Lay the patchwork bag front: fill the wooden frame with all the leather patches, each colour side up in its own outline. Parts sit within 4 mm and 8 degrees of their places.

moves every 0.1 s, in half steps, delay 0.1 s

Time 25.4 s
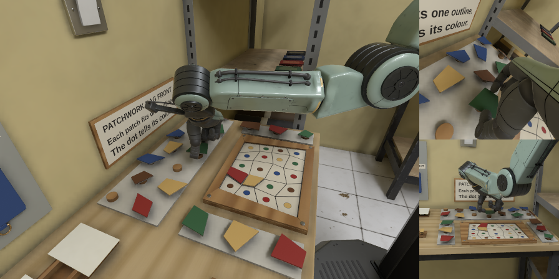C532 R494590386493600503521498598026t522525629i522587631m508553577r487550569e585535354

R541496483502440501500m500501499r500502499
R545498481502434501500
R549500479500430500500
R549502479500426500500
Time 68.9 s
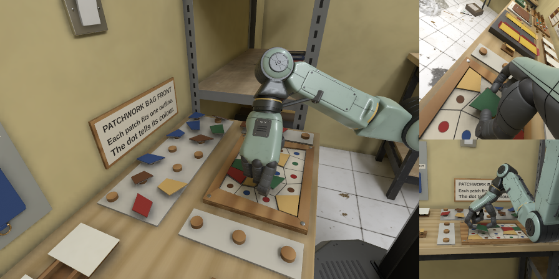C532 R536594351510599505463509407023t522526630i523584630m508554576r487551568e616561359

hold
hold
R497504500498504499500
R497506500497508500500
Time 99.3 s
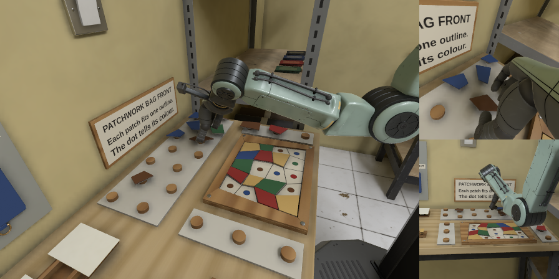C532 R489589407471595505512499599030t522523628i522590630m508553589r487548579e586551361

R431506540499506492500
R439508536500506493500
R452510529499504494500
R468514518500502497500
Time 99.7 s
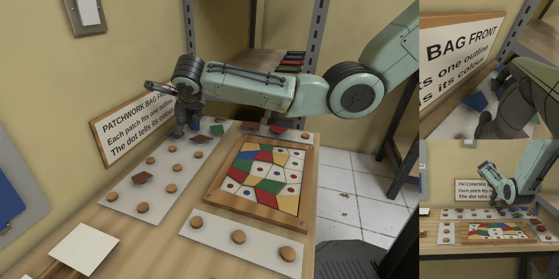C532 R473591417478597505517498598030t522523628i522590630m508553589r487548579e569538367

R484512508
hold
hold
R501500498500500500500
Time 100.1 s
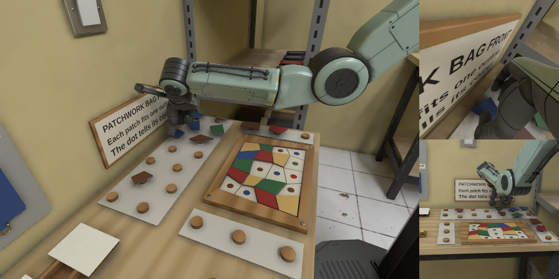C532 R471592418479598506518498598030t522523628i522590630m508553589r487548579e567536367

hold
hold
R498506499
R500512497
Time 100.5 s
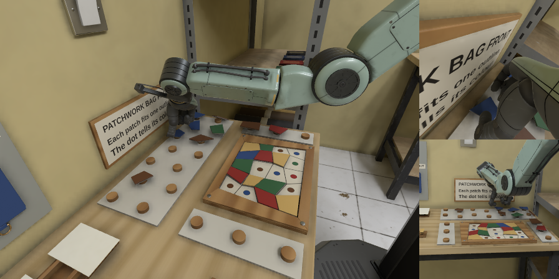C532 R471593418479598506518498598030t522523628i522590630m508553589r487548579e566536367

R500514497
R500512497
R501510498
R500506500t500501500i500499500
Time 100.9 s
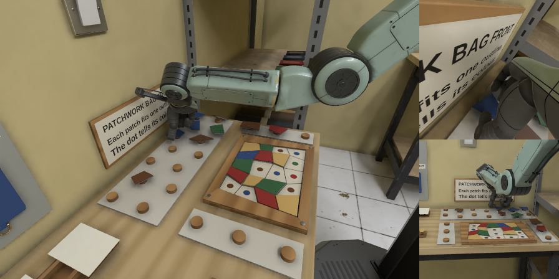C532 R471595417479598506518498598030t522523628i522590630m508553589r487548579e566536367

Rt500504500i500496500
R500500500t500505500i500495500
Ri500495500
Rt500501500i500499500
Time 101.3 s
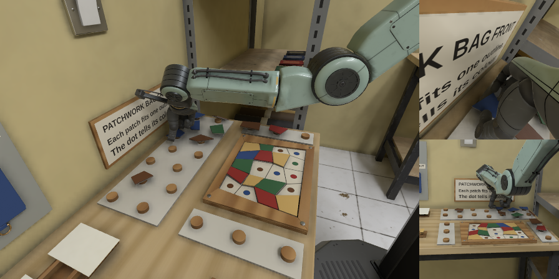C532 R471596417479598506518498598026t522525629i522587631m508553589r487548579e566536367

Rt501503499i501496498m500500498r500500498
Rt501506498i501493497m500500496r500500496
Rt500507498
Rt500508498i501492498m500500496r500500496
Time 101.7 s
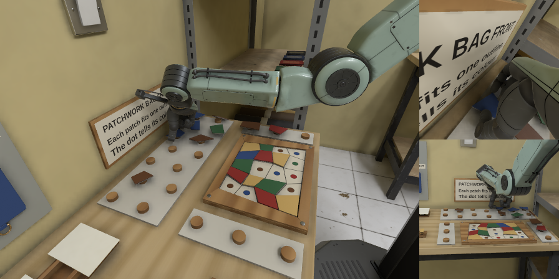C532 R471596417479598506518498598026t523525629i522587630m508553586r487548577e566536367

R500496500m500500496r500500497
R500492500m500500496r500500497
R500488500m500500496r500501497
R500482500
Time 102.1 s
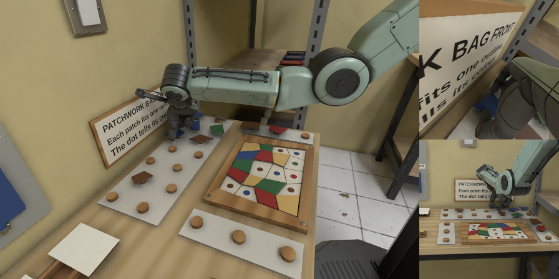C532 R471594417479598506518498598026t522525629i522587631m508553581r487549572e566536367

R505482494500496500500m500500497r500501497
R512486484500488500500m500500497r500501497
R524492468500476500500
R533494454500466500500m500501498r500501498
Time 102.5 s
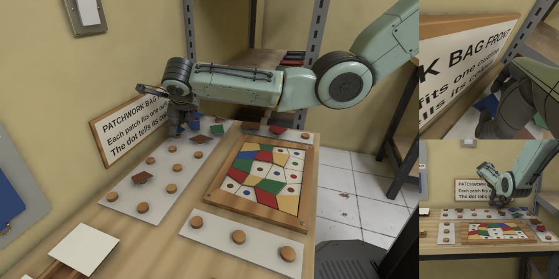C532 R474591413479598503508498600026t522525629i522587631m508553577r487550569e573541365

R539494446500460500500
R545496439500454500500
R549498429500448500500
R554498420500442500500
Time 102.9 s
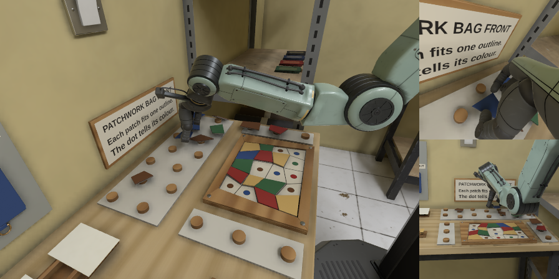C532 R482590402478598498479498598026t522525629i522587631m508554576r487551567e591553361

R559500414499436502500
R560502412497434500500
R560502412498434499500
R560504412498436499500
